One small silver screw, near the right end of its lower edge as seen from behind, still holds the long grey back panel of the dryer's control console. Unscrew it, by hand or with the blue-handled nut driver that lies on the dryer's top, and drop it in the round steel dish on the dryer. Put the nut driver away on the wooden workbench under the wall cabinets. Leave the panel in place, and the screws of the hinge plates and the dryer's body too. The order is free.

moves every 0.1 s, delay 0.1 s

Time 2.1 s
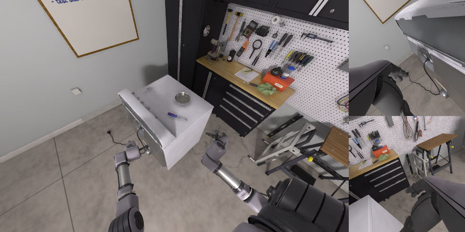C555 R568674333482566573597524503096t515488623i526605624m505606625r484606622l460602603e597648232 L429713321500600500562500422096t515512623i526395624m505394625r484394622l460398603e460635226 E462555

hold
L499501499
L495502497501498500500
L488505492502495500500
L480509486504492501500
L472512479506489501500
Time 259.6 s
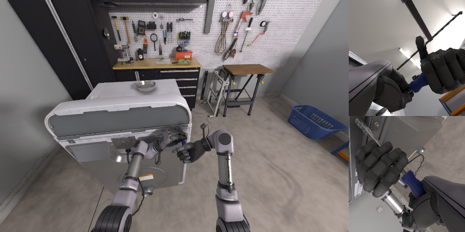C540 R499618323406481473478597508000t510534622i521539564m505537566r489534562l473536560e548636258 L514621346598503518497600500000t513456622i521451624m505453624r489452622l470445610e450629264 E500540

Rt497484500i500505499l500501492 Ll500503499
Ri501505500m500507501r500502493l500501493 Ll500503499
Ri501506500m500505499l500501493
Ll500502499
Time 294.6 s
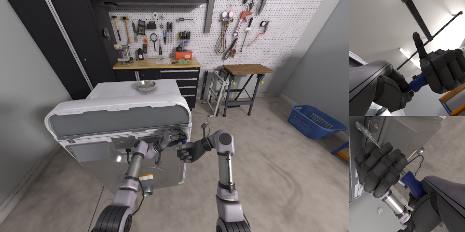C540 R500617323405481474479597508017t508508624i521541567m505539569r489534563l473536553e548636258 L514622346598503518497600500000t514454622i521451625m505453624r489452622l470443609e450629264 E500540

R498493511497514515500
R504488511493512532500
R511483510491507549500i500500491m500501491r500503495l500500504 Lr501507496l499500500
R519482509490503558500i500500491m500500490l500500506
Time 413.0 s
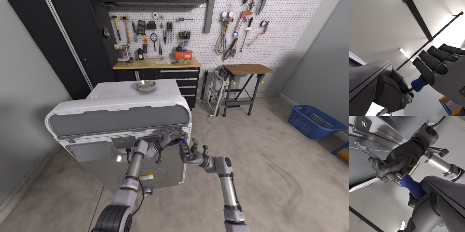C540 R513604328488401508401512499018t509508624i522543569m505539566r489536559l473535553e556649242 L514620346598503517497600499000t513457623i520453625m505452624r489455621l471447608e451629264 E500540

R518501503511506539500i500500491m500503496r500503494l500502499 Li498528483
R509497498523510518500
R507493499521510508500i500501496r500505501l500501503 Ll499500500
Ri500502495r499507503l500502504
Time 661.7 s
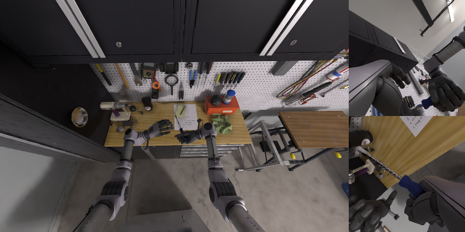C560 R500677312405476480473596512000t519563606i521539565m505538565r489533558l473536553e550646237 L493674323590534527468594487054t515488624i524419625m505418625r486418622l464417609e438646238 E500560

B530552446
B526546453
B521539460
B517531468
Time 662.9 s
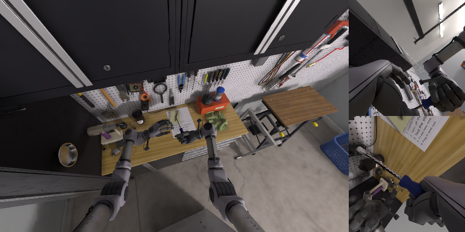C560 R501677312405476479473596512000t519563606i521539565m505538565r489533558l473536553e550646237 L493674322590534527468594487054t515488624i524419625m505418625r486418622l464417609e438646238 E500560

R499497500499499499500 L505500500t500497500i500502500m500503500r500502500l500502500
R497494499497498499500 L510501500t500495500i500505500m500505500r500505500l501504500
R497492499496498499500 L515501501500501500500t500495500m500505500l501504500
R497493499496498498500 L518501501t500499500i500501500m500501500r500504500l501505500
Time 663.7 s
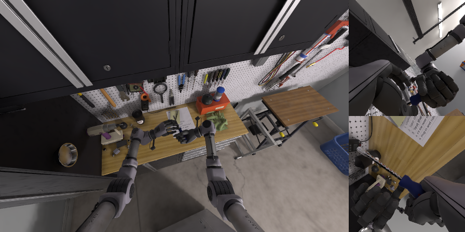C560 R499673311405477477476597503000t519563606i521539565m505538565r489533558l473536553e548645239 L503675323590534526468594487041t515481624i523424625m505424625r487424622l466424609e444645240 E500560

L511504501
R500500500 L508503502
L506502502
L504501501l500499500
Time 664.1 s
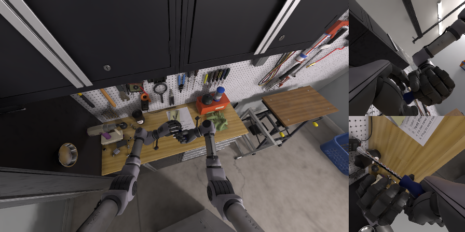C560 R499673311405477477476597503000t519563606i521539565m505538565r489533558l473536553e548645239 L508677324590534526468594487041t515482624i523425625m505425625r487424622l466425609e447643243 E500560

L503501500
hold
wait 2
Lt500496500i500503500m500504500r500504500l501503500
Lt500495500i500505500m500505500r500505500l501504500
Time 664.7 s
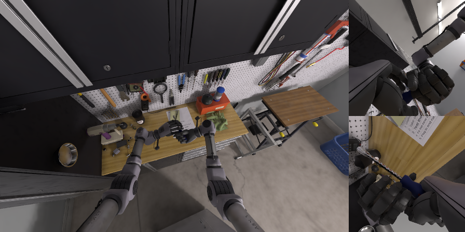C560 R499673311405477477476597503000t519563606i521539565m505538565r489533558l473536553e548645239 L509677324590534526468594487041t515482624i523425625m505425625r487424622l466424609e448643244 E500560

Lt500495500m500505500r500505500l501504500
Lt500496500i500505500m500505500r500505500l501504500
Lt500496500i500505500m500505500r500505500l501505500
Lt500496500i500505500m500505500r500505500l501505500
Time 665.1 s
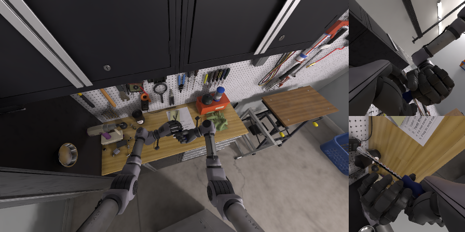C560 R499673311405477477476597503000t519563606i521539565m505538565r489533558l473536553e548645239 L509677324590534526468594487030t515476625i522431625m505431625r487430622l467429609e448643244 E500560

Lt500495500i500505500m500505500r500506500l501505500
Lt500495500i500505500m500505500r500506500l501505500
Lt500500499i500505500m500505500r501506500l501505500
Lt500499500i500501500m500501500r500505500l501506500
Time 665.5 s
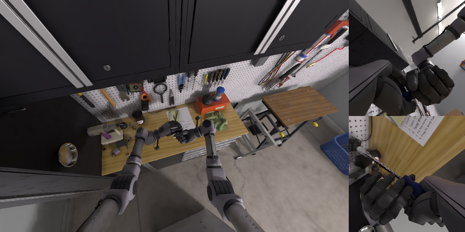C560 R499673311405477477476597503000t519563606i521539565m505538565r489533558l473536553e548645239 L509677324590534526468594487020t515472625i522436626m505437625r488437622l468435609e448643244 E500560

Lt501491498i500504499m500501499l501505500
Lt501483496i500506498m500502499
Lt502479494i499510497m500505498
Lt502481494i499510496
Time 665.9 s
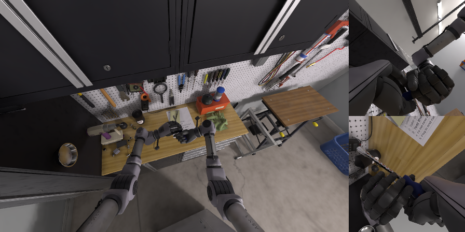C560 R499673311405477477476597503000t519563606i521539565m505538565r489533558l473536553e548645239 L509677324590534526468594487018t515470624i522437626m505438626r488442622l470442610e448643244 E500560

Lt502481494i499512496m500507497r500502500l500501500
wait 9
Rt495483512i500498506m500500509r500500510l500499507
Rt492470515i500499507m500501511r500500511l500500508
Rt491464514i500502510m500502511r500501511l500500508
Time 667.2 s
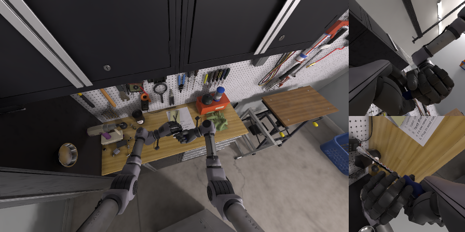C560 R499673311405477477476597503000t518560609i521538566m505538566r489532561l473535554e548645239 L509677324590534526468594487017t515470624i522437625m505438625r488444622l470443609e448643244 E500560

Rt492465507i500503510m500503511r500502511l500501509
Rt494469502i500504510m500504511r500503511l500502509 Lt503481494r500502499
Ri500505510m500505511r500504512l500503509
Rt498489500i500506510m500506511r500506511l499504509
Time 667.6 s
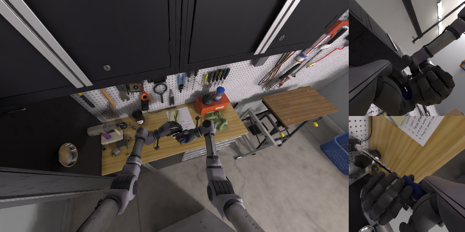C560 R499673311405477477476597503010t507516623i521541579m505541583r489534577l474536567e548645239 L509677324590534525468594487017t514470624i522437625m505438625r488444622l470443609e448643244 E500560

Rt499495500i500507510m500508511r500507511l499505509
Ri500508510m500509511r500508511l499506509
Ri501509509m500510510r499509511l499507509
Ri501510508m500511509r499510510l499507508
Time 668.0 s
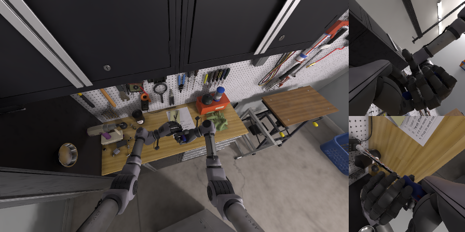C560 R499673311405477477476597503030t505505623i522549593m505550597r489542592l473541579e548645239 L509677324590534525468594487017t515470624i522437625m505438625r488444622l470443609e447643244 E500560

Ri501508507m500512508r499511509l499505506
Ri499493501m500497503r500497503l501494501
Ri499492501m500497504r500502505l500499503
Ri500502505m500512507r499514507l498508506
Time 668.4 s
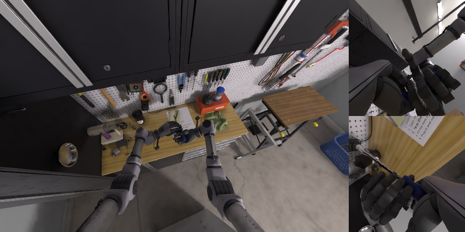C560 R499673311405477477476597503040t505504623i522557602m505561608r488552603l472546587e548645239 L509677324590534525468594487017t515470624i522437625m505438625r488444622l470443609e447643244 E500560

Ri501512507m500514507r499514508l499508507
Ri501512507m500515506r499515506l499504505
Ri501507505m500512504r499515505l500501504
Ri500504504m500510504r499513504l500502504
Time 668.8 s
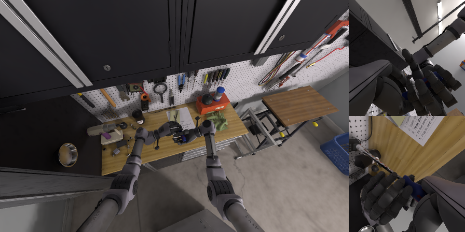C560 R499673311405477477476597503048t505504623i522562608m505572616r487566612l471552594e548645239 L509677324590534525468594487017t515470624i522437625m505438625r488444622l470443609e447643244 E500560

Ri500503504m500507504r499509503l499503504
Ri500504504m500505503r500506503l499503504
Ri500504504m500505503r500505503l499504504
Ri500504503m500505503r500505503l499504503
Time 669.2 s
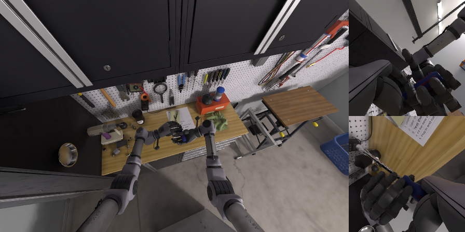C560 R499673311405477477476597503056t505504623i523567614m505584621r486580617l470555600e548645239 L509677324590534525468594487017t515470624i522437625m505438625r488444622l470443609e447643244 E500560

Ri500504503m500505503r500505502l499504503
Ri500504503m500504502r500506502l499504503
R501500499i500504503r500506502l499504503
R505500496i500504503l499504503
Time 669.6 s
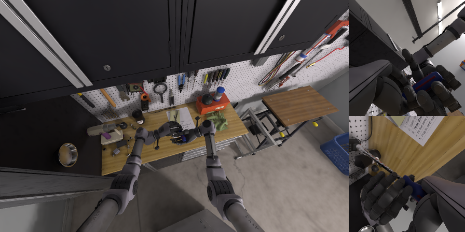C560 R499673311405477477476597503062t505504623i523573619m505590625r486587620l469561604e548645239 L509677324590534525468594487017t515470624i522437625m505438625r488444622l470443609e447643244 E500560

R510501491i500505502l499504502 L500500500
R515502486i500505502l499504502
R518503484i500505502l499505502
R522504481i500504502l499504502
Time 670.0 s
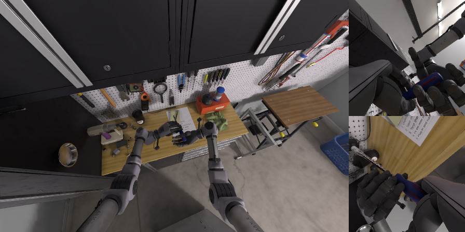C560 R502673308405477477476597503066t505504623i523579622m505591625r485591622l468566608e551647235 L509677324590534525468594487017t515470624i522437625m505438625r488445622l470443609e447643244 E500560

R524504480i500504502l499505501
R528502482i500505501l499505501
R530499487i500506501l499505501 L499499500
R532496492i500505501l499504501 L492497499
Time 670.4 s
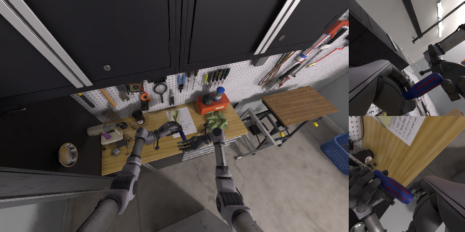C560 R512674300405477477476597503069t505504623i524585624m505591625r485591622l467573610e559650227 L509677324590534525468594487017t515470624i522437625m505438625r488445622l470443609e448643244 E500560

R532495495l499505500 L484497496500500501500
R530496496l499505500 L477501495498499504500t504481494
R526496497l499505500 L475506496496498507500
R521496497l499504500 L475513498494497510500
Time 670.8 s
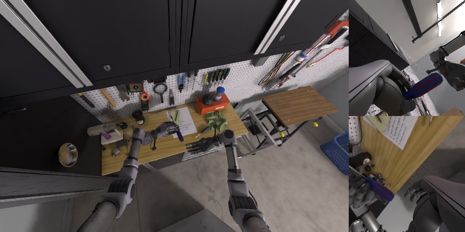C560 R526673298405477477476597503072t505504623i524590625m505591625r485591622l465580610e571650224 L503677323589537526466593486017t515470624i522437625m505438625r488445621l470443609e444645239 E500560

R517497498l499505499 L477519500493496512500
R510499499l499505499 L479522500493495513500
R503500500l499505499 L479522500493495513500
L478522500493495513500
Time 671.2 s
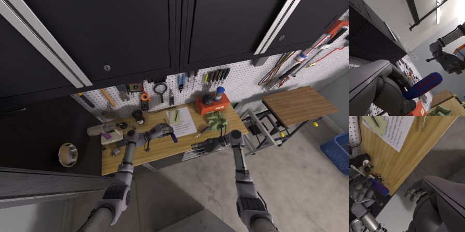C560 R533672297405477477476597503072t505504623i524590625m505591625r485591622l464586610e578649224 L493684322581553526452584476017t516470624i522437625m505438625r489445621l470443609e440648233 E500560

Rl499502499 L479522501493495513500
L480522501493496513500
L479522501493496514500
L479522501493495514500
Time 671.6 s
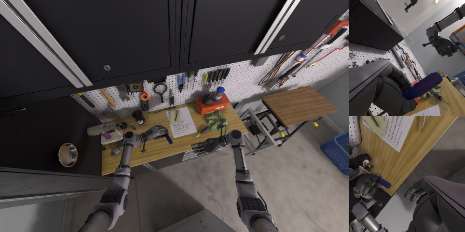C560 R533672297405477477476597503072t505504623i524590625m505591625r485591622l463588610e578649224 L483694322567570524439571464017t516470624i522437625m505438625r489445621l470443609e437649230 E500560

L479522500493495514500
L480522501493496513500
L480523501493496514500t502481494
L481524501493495514500
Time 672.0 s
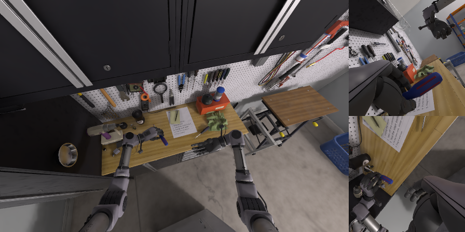C560 R533672297405477477476597503072t505504623i524590625m505591625r485591622l464587610e578649224 L474704322551584520430554453017t516470624i522437625m505438625r489445621l470443609e437649229 E500560

L483525501493495513500
L487525500494496510500
L491524500495497507500
L495520499496498505500
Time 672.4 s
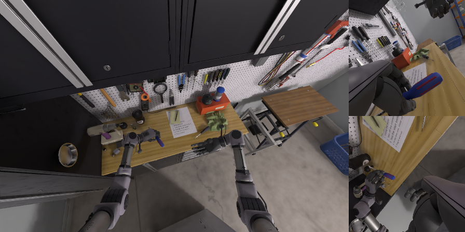C560 R533672297405477477476597503072t505504623i524590625m505591625r485591622l464587610e578649224 L466715323534593514425536444017t516470624i522437625m505438625r489445621l470443609e438649231 E500560

L497515500498499504500
L499512499498499503500
L499509499
L499504500499500501500
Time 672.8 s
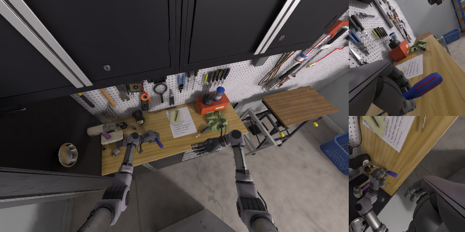C560 R533672297405477477476597503072t505504623i524590625m505591625r485591622l464587610e578649224 L464723322528595510425529441017t516470624i522437625m505438625r489445621l470443609e440648234 E500560

L499501501500500501500
hold
hold
L500503500499500501500
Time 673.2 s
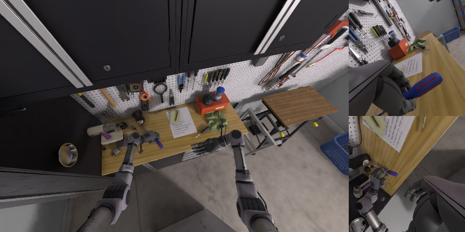C560 R533672297405477477476597503072t505504623i524590625m505591625r485591622l464587610e578649224 L464724322527596510424528441017t516470624i522437625m505438625r489445621l470443609e440648234 E500560

L500507500498500501500
L500511501497500501500
L500513502497500501500
L500513503497500502500
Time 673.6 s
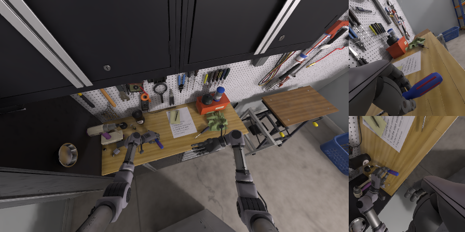C560 R533672297405477477476597503072t505504623i524590625m505591625r485591622l464587610e578649224 L464727322526596508424525440017t516470624i522437625m505438625r489445621l470443609e440646237 E500560

L500512502497500502500t501481494r500501499
L500510501497500501500
L500508501498500501500
L500506501
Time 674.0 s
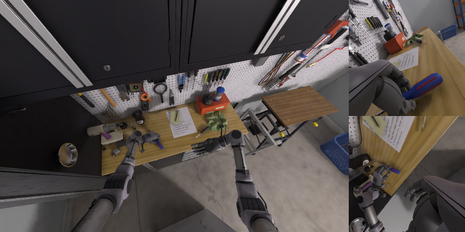C560 R533672297405477477476597503072t505504623i524590625m505591625r485591622l464587610e578649224 L464732323524597503424521439017t515470624i522437625m505438625r489445621l470443609e441642245 E500560

L500505500499500501500
L500504500
L500503501499500500500
hold
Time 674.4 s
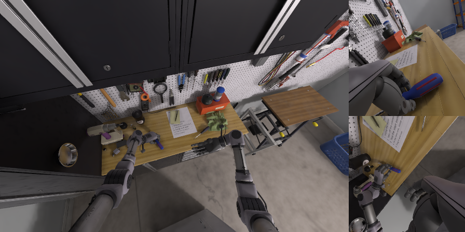C560 R533672297405477477476597503072t505504623i524590625m505591625r485591622l463587610e578649224 L464734323523597502423520439017t515470624i522437625m505438625r489445621l470443609e441640249 E500560

hold
hold
Lt501486496i499509497m500505498
Lt500495499i500503499m500502499r500501500
Lt500501500i500499500m500499500r500499500
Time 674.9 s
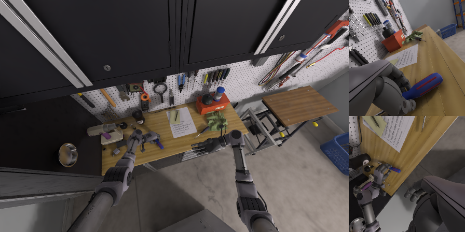C560 R533672297405477477476597503072t505504623i524590625m505591625r485591622l463588609e578649224 L464734323523597501423519439017t515470624i522437625m505438625r489445621l470443609e441638251 E500560

Ll500499500
Lt500501500m500499500r500499500l500498500
Lt500502500i500500499r500498500
Lt500504500i500498500m500497500r500497500l499497500
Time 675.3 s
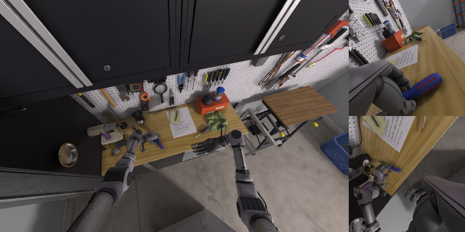C560 R533672297405477477476597503072t505504623i524590625m505591625r485591622l463588609e578649224 L464734323523597502423519439020t515471624i522435626m505436625r488444621l470442609e441638251 E500560

Lt500508500i501494500m500493500r499491500l499493500
Lt500513500i501490500m500490500r499486501l498491500
Lt500517500i501490500m500490500r499484501l497486500
Lt499517500m500493500r499488500l497487500
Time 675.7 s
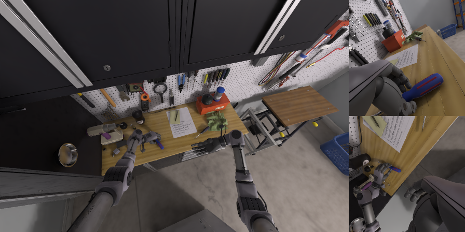C560 R533672297405477477476597503072t505504623i524590625m505591625r485591622l463588609e578649224 L464734323523597502423519439030t516474624i523429626m505429625r488435621l468435610e441638251 E500560

Lt499515500
Lt499513501r500497500
hold
Lt498511501
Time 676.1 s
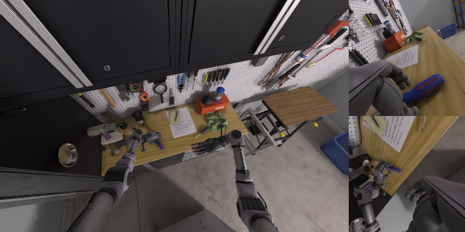C560 R533672297405477477476597503072t505504623i524590625m505591625r485591622l463588609e578649224 L464734324523597502423519439046t516484623i523422626m505422626r487423621l465422610e441638251 E500560

hold
L498502495
L498502495
L499502496t498508500
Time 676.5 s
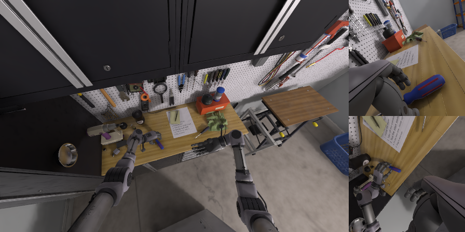C560 R533672297405477477476597503072t505504623i524590625m505591625r485591622l463589609e578649224 L464734324523597501423519439049t515487624i523422626m505422626r486422622l465422610e441639250 E500560

L499502497t498507500
Lt498506501
Lt499504501
hold
L499501497t499503500
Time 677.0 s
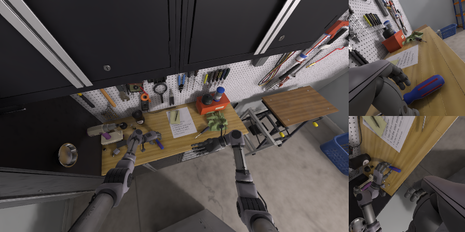C560 R533672297405477477476597503072t505504623i524590625m505591625r485591622l463589609e578649224 L464733324523597501423519439050t515487625i523422626m505422626r486422622l465422610e441639250 E500560

L499494497
L500485498t499502500
L500476498t501497500
L500469498t501495500
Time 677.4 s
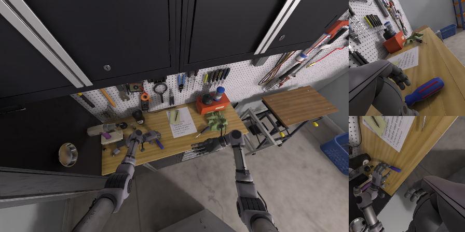C560 R533672297405477477476597503072t505504623i524590625m505591625r485591622l463589609e578649224 L464729323523597501423519439052t514490625i523422626m505422626r486422622l465422610e441643245 E500560

L499465492501500498500
L498463486502500496500t501497499
L497463481503500496500
L497464480504500495500
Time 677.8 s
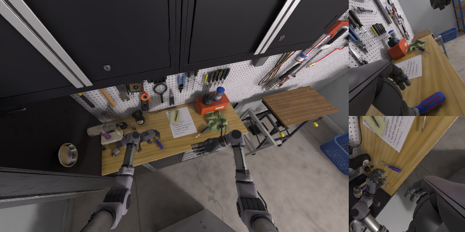C560 R533672297405477477476597503072t505504623i524590625m505591625r485591622l463589609e578649224 L463714319526596504424523439047t515484625i523422626m505422625r486422622l465422610e441649231 E500560

L498467481504500495500
L497471482503500496500
L498477486502501496500
L498481489502501497500
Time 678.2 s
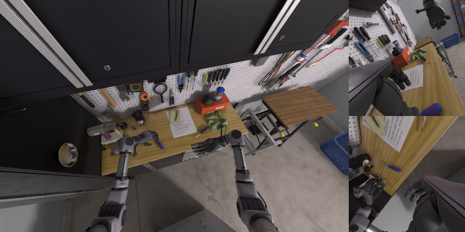C560 R533672297405477477476597503072t505504623i524590625m505591625r485591622l463589609e578649224 L463701311531595509426530440047t515484624i523422626m505422625r486422622l465422610e437653217 E500560

L499489495501500498500
L500497498
hold
hold
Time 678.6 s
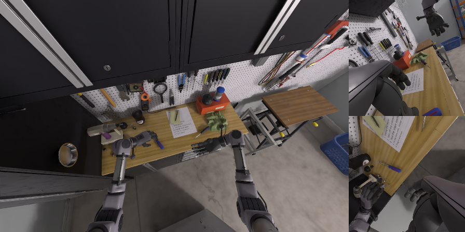C560 R533672297405477477476597503072t505504623i524590625m505591625r485591622l463589609e578649224 L462697309534594510426533441047t515484624i523422626m505422626r486422622l465422610e435653213 E500560

L500500500
hold
hold
hold
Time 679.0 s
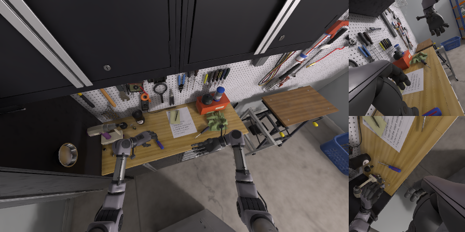C560 R533672297405477477476597503072t505504623i524590625m505591625r485591622l463589609e578649224 L462697309534594510426533441047t515484624i523422626m505422626r486422622l465422610e435653213 E500560

hold
hold
